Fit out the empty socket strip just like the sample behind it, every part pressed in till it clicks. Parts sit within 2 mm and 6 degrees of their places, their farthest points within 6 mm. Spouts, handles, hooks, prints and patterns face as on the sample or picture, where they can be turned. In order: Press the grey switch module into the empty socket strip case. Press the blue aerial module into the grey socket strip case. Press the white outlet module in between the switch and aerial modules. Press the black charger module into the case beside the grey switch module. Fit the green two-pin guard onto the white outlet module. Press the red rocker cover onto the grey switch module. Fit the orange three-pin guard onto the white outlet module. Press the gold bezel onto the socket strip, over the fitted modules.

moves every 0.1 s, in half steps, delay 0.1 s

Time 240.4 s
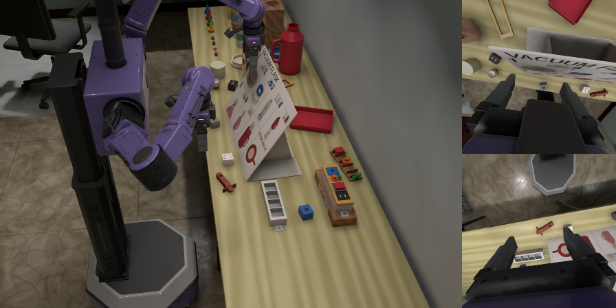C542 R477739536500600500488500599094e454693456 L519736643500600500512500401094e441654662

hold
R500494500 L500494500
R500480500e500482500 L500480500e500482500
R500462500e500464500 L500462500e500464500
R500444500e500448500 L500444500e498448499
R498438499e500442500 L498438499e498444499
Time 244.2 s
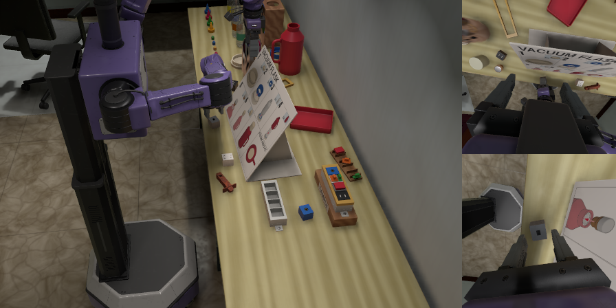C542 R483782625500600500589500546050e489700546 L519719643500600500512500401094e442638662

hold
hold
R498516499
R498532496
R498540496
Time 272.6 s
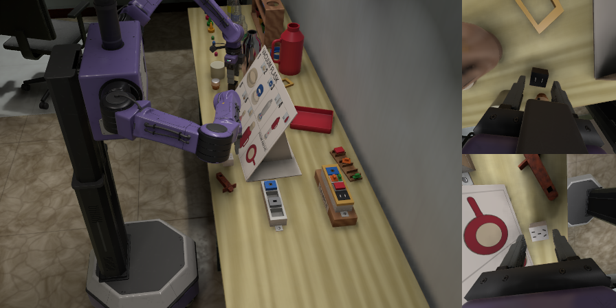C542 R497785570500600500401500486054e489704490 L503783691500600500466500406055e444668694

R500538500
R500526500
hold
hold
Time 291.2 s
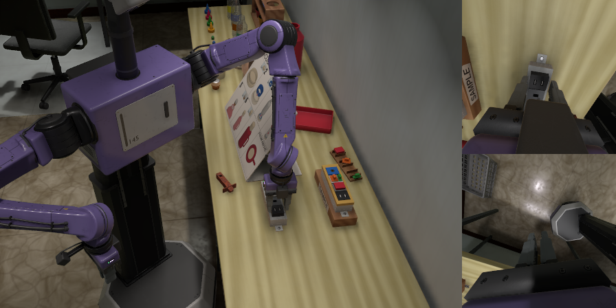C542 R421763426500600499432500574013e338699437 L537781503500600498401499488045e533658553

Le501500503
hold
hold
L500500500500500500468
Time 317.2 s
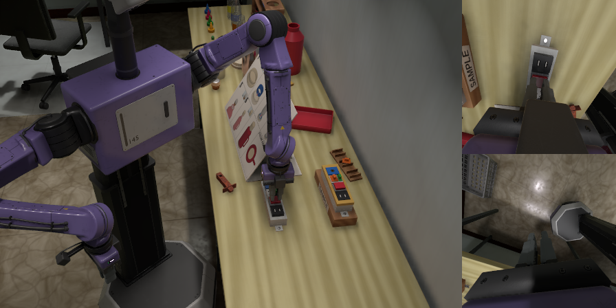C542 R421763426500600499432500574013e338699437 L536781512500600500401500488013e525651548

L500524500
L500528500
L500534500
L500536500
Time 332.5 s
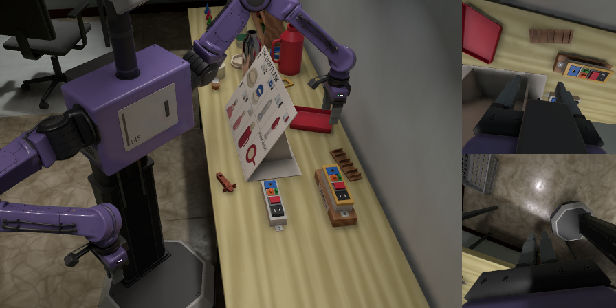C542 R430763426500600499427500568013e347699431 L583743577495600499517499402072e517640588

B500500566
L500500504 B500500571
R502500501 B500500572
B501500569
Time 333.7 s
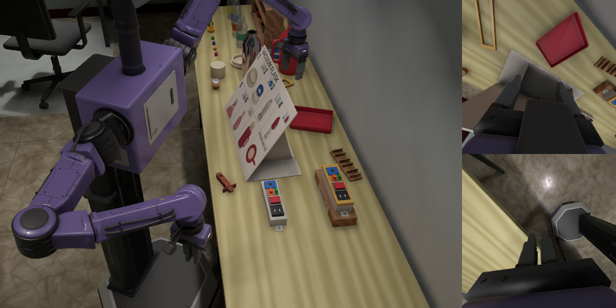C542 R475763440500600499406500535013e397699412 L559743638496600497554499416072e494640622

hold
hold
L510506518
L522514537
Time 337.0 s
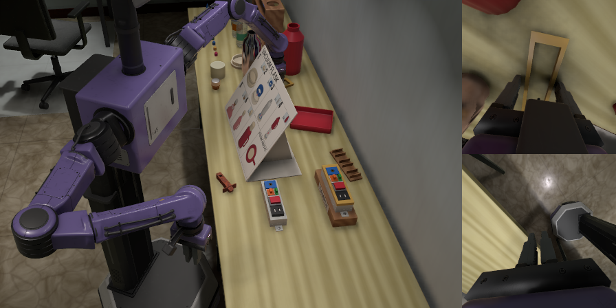C542 R475763440500600499406500535013e396699412 L548795693500600500551500414072e500682655

hold
L500500500500500500460
L500500500500500500460
L500500500500500500460
L500500500500500500490
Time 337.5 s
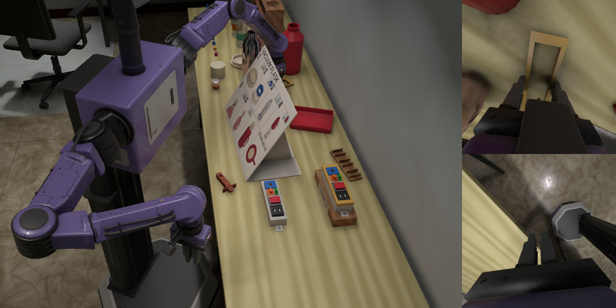C542 R475763440500600499406500535013e396699412 L548795693500600500551500414055e500682655

L500500500500500500490
L500500500500500500490
L501490498
L503476495500496500500
L511458481500490500500
L520444459500478500500
L532432435500468500500
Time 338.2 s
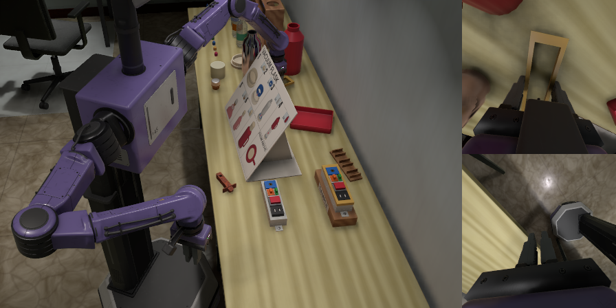C542 R475763440500600499406500535013e397699412 L549790690501600500555500417055e501677652

L538430418500462500500
L540430403499460502500
L539432397499458502500
L535434392499456502500
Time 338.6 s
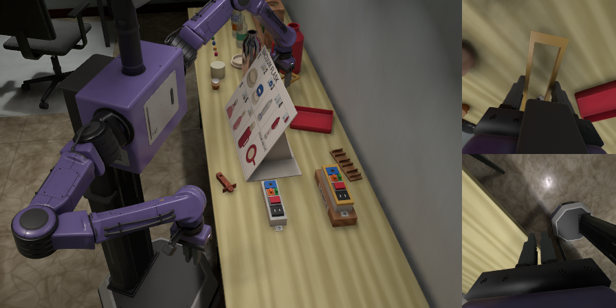C542 R475763440500600499406500535013e397699412 L556779676500600501572500431055e505666642

L530436389498456499500
L524438386498456499500
L518438385498456499500
L513440386499458502500
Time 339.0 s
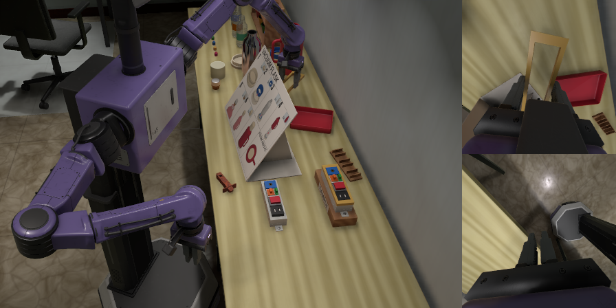C542 R475763440500600499406500535013e397699412 L561768658501600501587500451055e507655628

L508442390499458502500e492450420
L505450403499464502500
L501460421499472502500
L500474446500482500500
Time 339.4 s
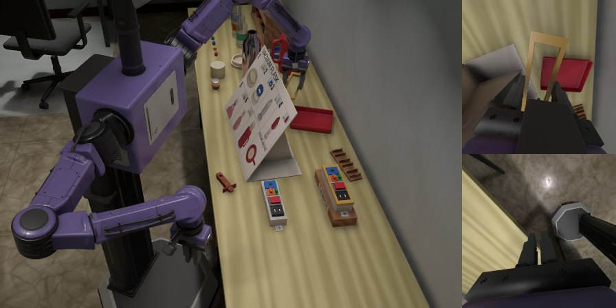C542 R475763440500600499406500535013e397699412 L562760641500600501596500471055e506647615

L499486471
hold
L499498497
hold
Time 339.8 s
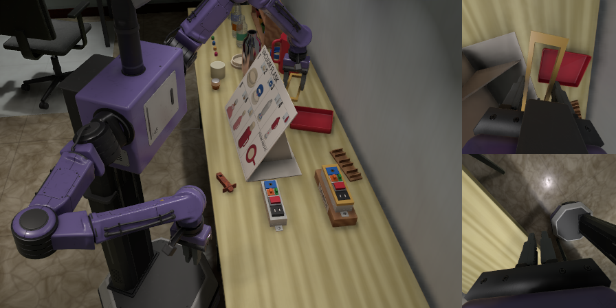C542 R475763440500600499406500535013e397699412 L562758638500600501597500475055e505646613

hold
B500500499
B500500492
B500500478
R498500499 L501500498 B500500462
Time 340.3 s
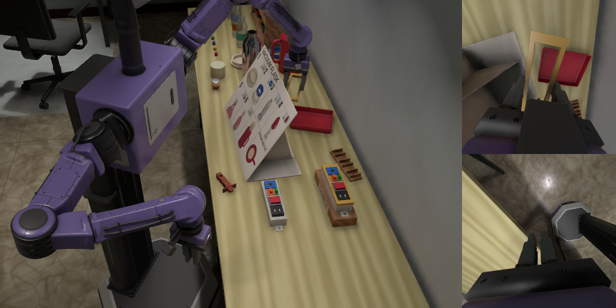C542 R473763439500600499407500537013e393699413 L563758636500600500596500473055e507646610

B500500448
L501498494500500500500 B500500438
R497500498 B500500431
B500500428
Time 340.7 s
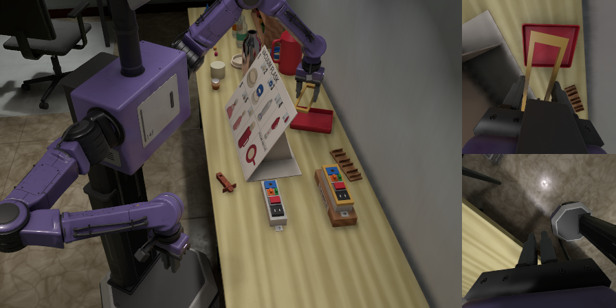C542 R459763433500600499413500549013e377699417 L574758615500600500592500461055e514646599

B500500429
B500500433
B499500441
B499500452
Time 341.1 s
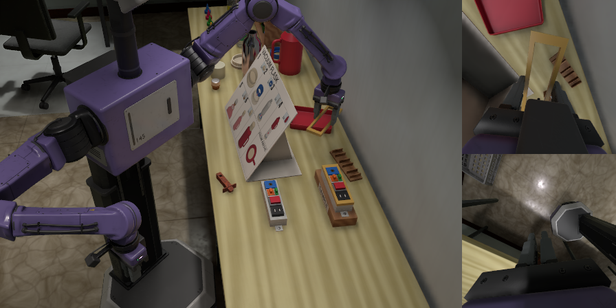C542 R431763427500600499426500568013e345699432 L586758577500600500580500441055e524646573

B500500466
R502500501 L500500504 B500500482
R504500500
L501500505
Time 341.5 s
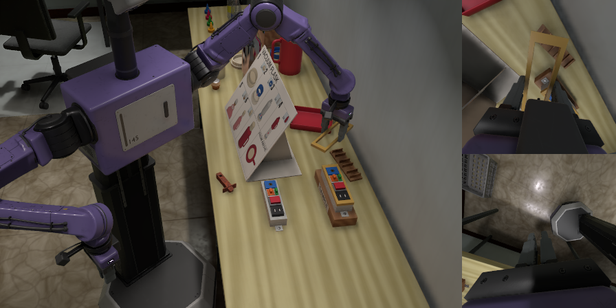C542 R420763426500600499433500574013e338699437 L587758563500600501575500434055e526646566

hold
hold
hold
hold
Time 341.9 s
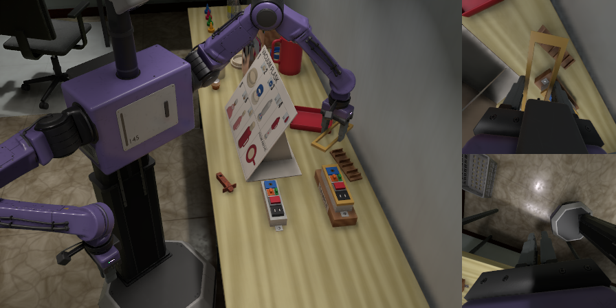C542 R421763426500600499432500574013e338699437 L587758564500600500575500434055e526646567

L500500500
hold
hold
L490496482500494500500
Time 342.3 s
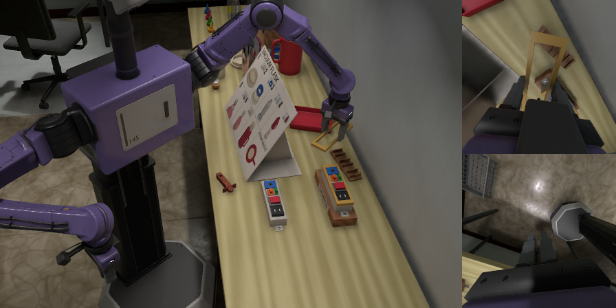C542 R421763426499600499432500574013e338699437 L587758564500600500575500434055e526646567

L479496461500486500500
L462500432500476500500
L444508410500466500500
L429514396500460500500
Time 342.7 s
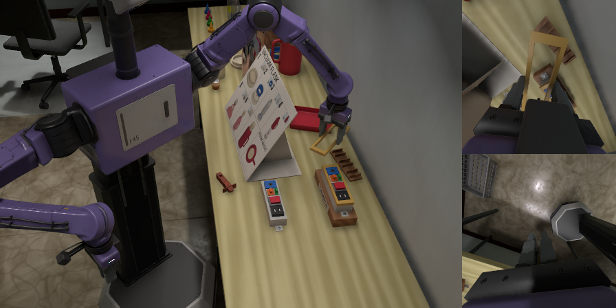C542 R421763426499600499432500574013e338699437 L584758557500600500580500441055e524645563

L420520393500456500500
L411522397499454502500
L405526403499454502500
L398526410499454502500
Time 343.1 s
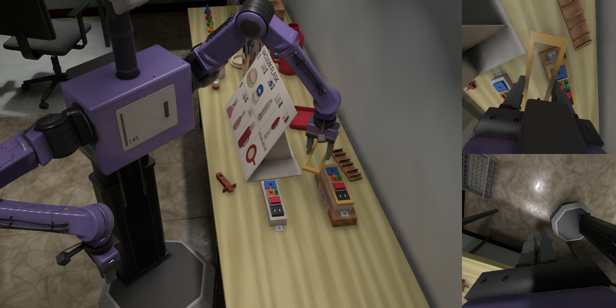C542 R421763426499600499432500574013e338699437 L569761538500600501594500465055e514643547

L392528416500454500500
L387532424500454500500
L384536432500454500500
L384544444499456502500
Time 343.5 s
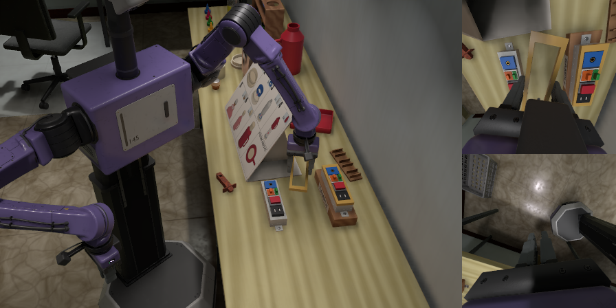C542 R421763426499600499432500574013e338699437 L551767525500600501600500491055e504643536

L394552455499458502500
L420556470499468502500
L448554482499480502500
L475542492
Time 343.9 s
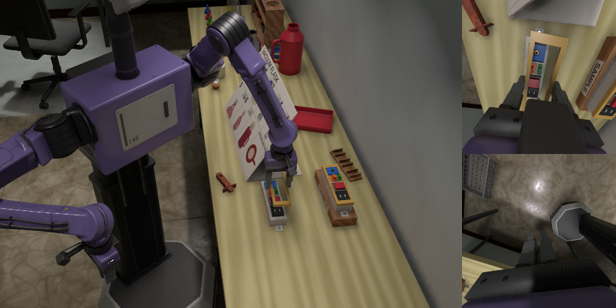C542 R421763426500600499432500574013e338699437 L537775518500600501599500511055e499646530

L490528497
L498514499
hold
L500502500
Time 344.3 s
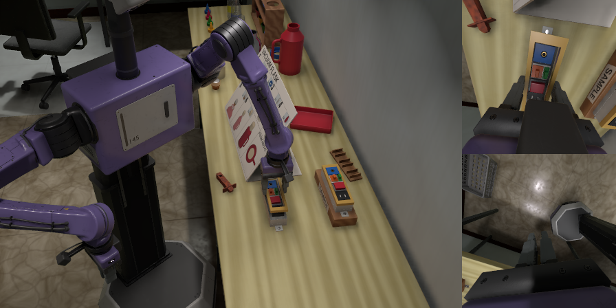C542 R421763426500600499432500574013e338699437 L535779518499600500599501512055e501648529

hold
hold
L500500500
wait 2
L501506498501498498500
L502512497
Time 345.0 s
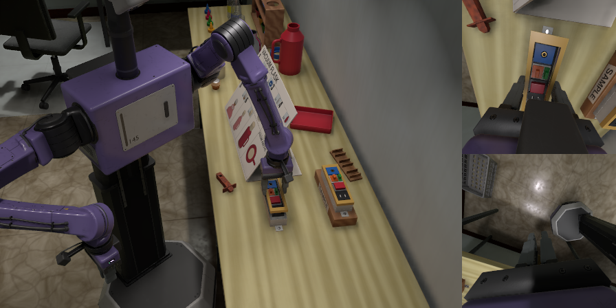C542 R421763426500600499432500574013e338699437 L535779518499600500599501512055e501648529

L502520497
L502524497
L500522500
L500516500
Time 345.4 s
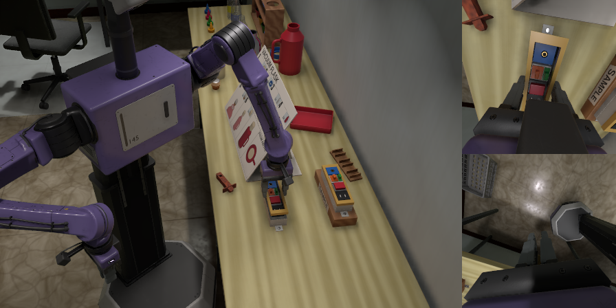C542 R421763426500600499432500574013e338699437 L536782517500600501599500513055e502650527

L500512500
L500512500
hold
hold
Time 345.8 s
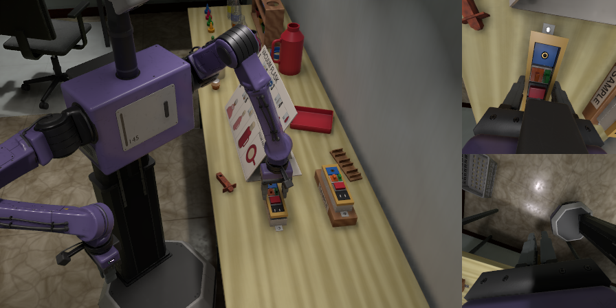C542 R421763426500600499432500574013e338699437 L536784517500600501599500513055e504652526

hold
hold
L499508502
L499516502
hold
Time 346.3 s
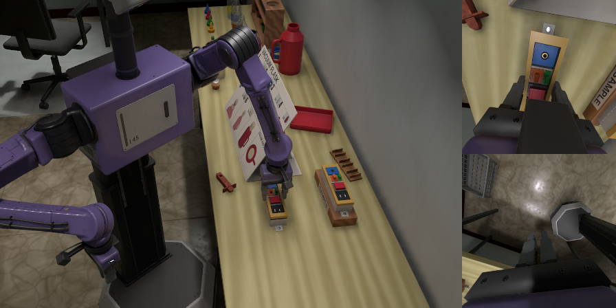C542 R421763426500600499432500574013e338699437 L536785517500600501599500513055e505653526

L502510501500500500510
L502504501500498500507
hold
L500500500
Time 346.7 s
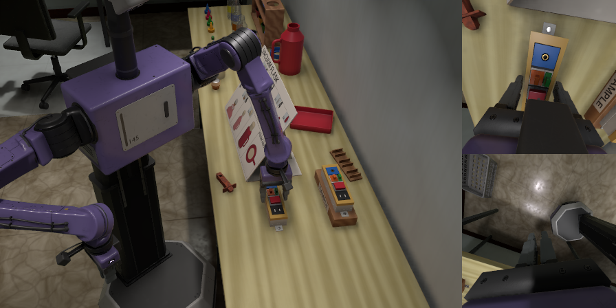C542 R421763426500600499432500574013e338699437 L536787517500600501599500513062e506654526

L500498500
L500486500
L499476502
L499474502
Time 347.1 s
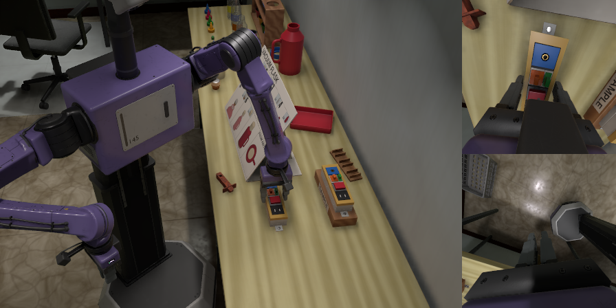C542 R421763426500600499432500574013e338699437 L536787517500600501599500514062e506654526

L499480502
L500488500
hold
hold
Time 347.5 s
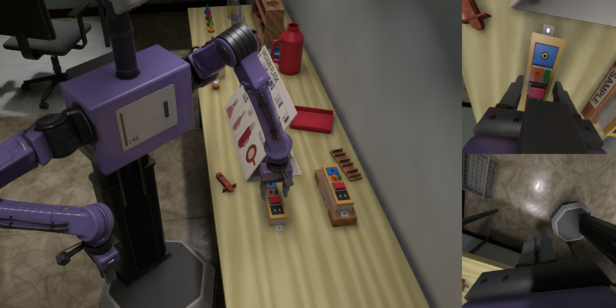C542 R421763426500600499432500574013e338699437 L536783518500600501599500514062e503651527

hold
L500500500500500500480
hold
hold
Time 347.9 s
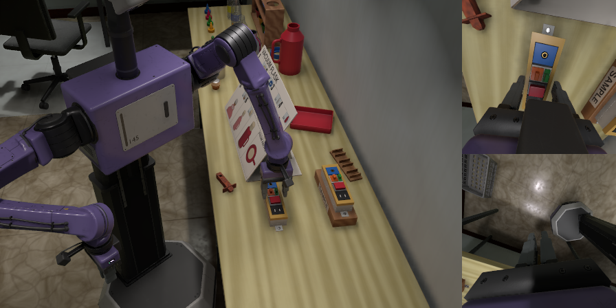C542 R421763426500600499432500574013e338699437 L536783517500600501599500513042e503651527

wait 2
L499508502
L499516502
L499522502
L500524500
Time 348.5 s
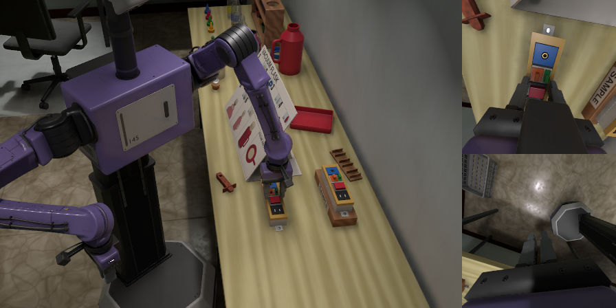C542 R421763426500600499432500574013e338699437 L535784518500600501599500514042e505652527

L503528499
L502536501
L502538501
hold
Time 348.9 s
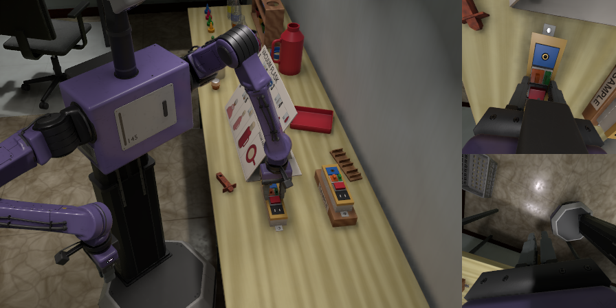C542 R420763427500600499432501574013e338699437 L535785518500600500599500514042e506653527

hold
hold
R508500498500500500540 L502520501
R508500498500500500540 L503500499
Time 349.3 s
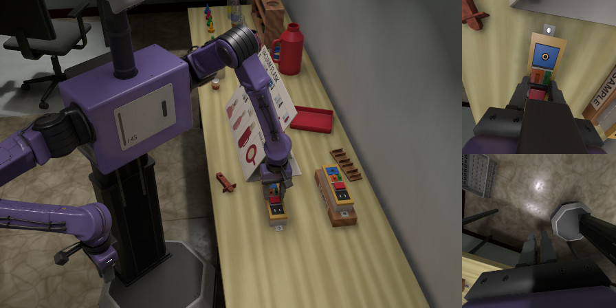C542 R420763427500600499432501574027e338699437 L535785518500600500599500514042e506653527

R508498498500500500540 L503480499
R505498499499500502523 L503456502
L509420508
R497498501500500500500 L520398517
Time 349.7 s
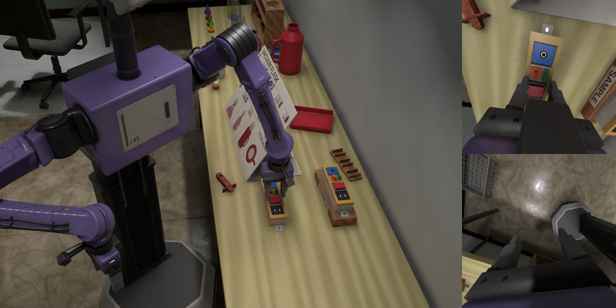C542 R422763426499600499432500574075e338699437 L536779518500600501599500513042e501649528

R496500502 L541390529
L560394543500500500500
L577404554
L589412561500500500533
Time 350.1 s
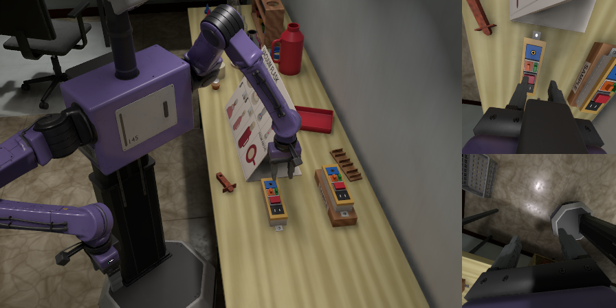C542 R421763426500600499432500574075e338699437 L543764522500600500599500513042e495642534

L594420564
L597426568
L597436568
L593446566
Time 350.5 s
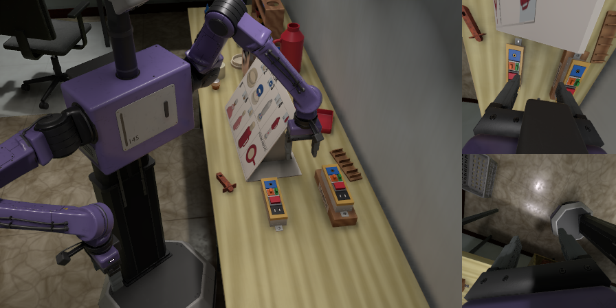C542 R421763426500600499432500574075e338699437 L560749534500600500599500513075e499637543

L579466555
L560486543
L536500526
hold
